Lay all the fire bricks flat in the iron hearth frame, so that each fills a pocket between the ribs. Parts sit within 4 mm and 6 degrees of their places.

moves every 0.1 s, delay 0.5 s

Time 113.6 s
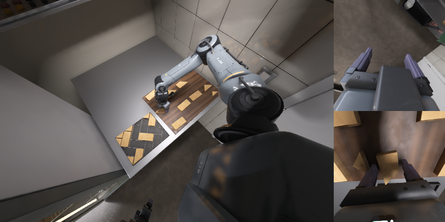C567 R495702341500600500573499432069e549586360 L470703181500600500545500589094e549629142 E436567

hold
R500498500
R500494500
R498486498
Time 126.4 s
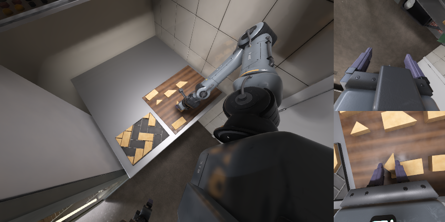C567 R520691343469590531571500570032e588573355 L470702181500600500545500589094e548629141 E436567

R437501473500463500500
R439504474500465500500
R444506476500467500500
R454507480500473500500e446507489
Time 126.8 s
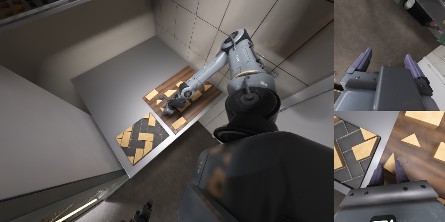C567 R495691333458590512528500596032e573581359 L470702181500600500545500589094e548629141 E436567

R466506485500480500500e457503489
R480504492500488500500
R491503497500495500500
R498501499500498500500
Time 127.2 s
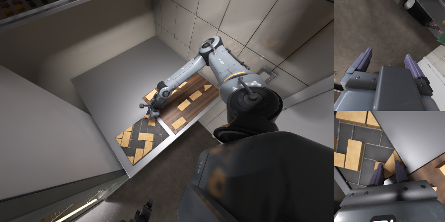C567 R464693320459590485466500594032e549588359 L470702181500600500545500589094e548629141 E436567

R500500499
hold
hold
R500500501
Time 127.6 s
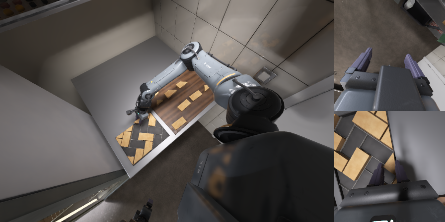C567 R449696312466590472437500577032e529591356 L473703181500600500543500590094e552630143 E436567

hold
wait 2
R500504501500501500500
R500508501
R500511500
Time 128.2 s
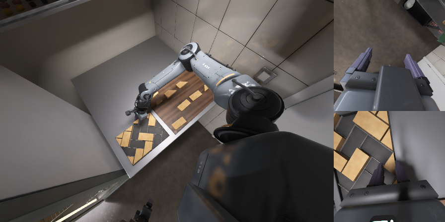C567 R448696313466590472437500578032e529591355 L470703181500600500545500589094e549629142 E436567

R501512500
R501512500
R500509500
R499507500
R500505500
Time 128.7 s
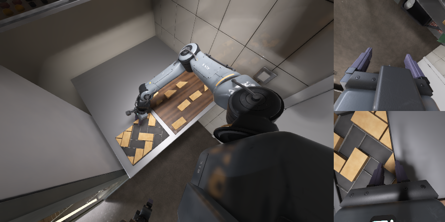C567 R448697313466590473438500578032e529592354 L470703181500600500545500589094e549629142 E436567

hold
hold
R500500500
hold
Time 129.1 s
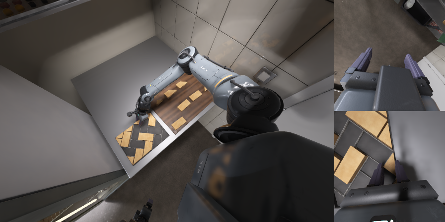C567 R448702313466590473438500578032e528594353 L470703181500600500545500589094e548629142 E436567

R500500500500500500536
hold
hold
hold
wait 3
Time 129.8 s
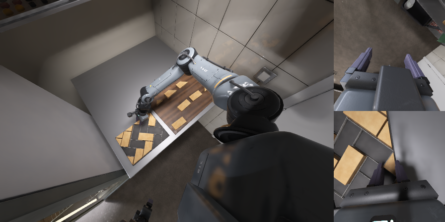C567 R448704313466590473438500578032e528595353 L470703181500600500545500589094e549629142 E436567

R500498500
R500495501
R501488503
R502483507501500499500
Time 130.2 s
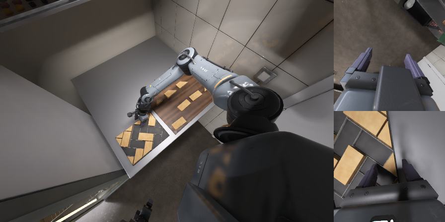C567 R448704313466590473438500578068e528595353 L470703181500600500545500589094e549629142 E436567

R505483518503499497500
R509485530504498495500
R515492545506498492500
R519498556508498490500
R521500562509497489500
